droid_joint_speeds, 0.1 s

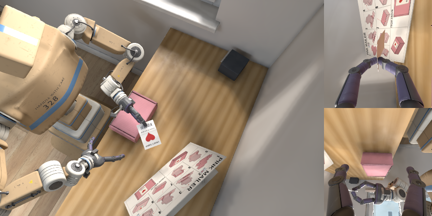R joints 113 41 -99 104 -52 29 -12, 417 -114 128, 2 62 -79, -100 3 0, 126, tips 0 -79 144, 0 78 145. L joints 65 19 -97 119 72 -61 15, 519 44 173, 94 -34 -5, -4 3 -100, 0, tips 0 6 145, 0 -7 146. Torso joints 417. Base. Camera 718 -188 1152, -16 32 -93, 89 46 1

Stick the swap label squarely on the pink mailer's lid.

[0.00, 0.00, 0.01, 0.02, 0.00, -0.01, 0.02, 0.00, 0.000, 0.000, 0.000, 0.000, 0.000, 0.000, 0.00, 0.00, 0.00, 0.01, 0.02, 0.00, -0.03, 1.00, 0.000, 0.000, 0.000, 0.000, 0.000, 0.000, 0.000, -0.057, -0.108, 0.27]
